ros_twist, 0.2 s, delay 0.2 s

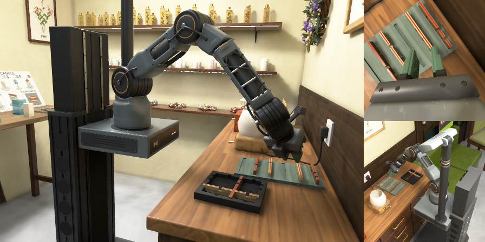R 624 -30 909, 38 59 -72, 88 -46 9, 27. Base. Camera 558 -862 1156, -32 93 -20, 94 34 3

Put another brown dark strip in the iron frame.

twist: {linear: {x: 0.089, y: 0.108, z: -0.001}, angular: {x: -0.08, y: -0.04, z: 0.70}}
gripper: {position: 0.027}
cmd_vel: {linear: {x: 0.000, y: 0.000}, angular: {z: 0.00}}
